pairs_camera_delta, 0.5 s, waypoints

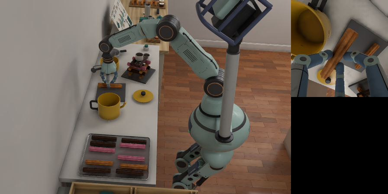R -210 -79 1758, -4 79 62, -1 -62 79, 23, tips 0 -25 146, 14 9 145, -13 9 145. Base. Camera 2036, 5 -78 -63

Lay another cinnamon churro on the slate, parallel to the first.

position x=-1 y=+22 z=+86 rotation rx=+0.2 ry=-0.7 rz=-0.1 grip=-14 thumb thumb_x=+0 thumb_y=+3 thumb_z=-1 index index_x=-1 index_y=-1 index_z=-1 middle middle_x=+2 middle_y=-2 middle_z=-1 | base forward=+0 left=+0 turn_left=+0.0
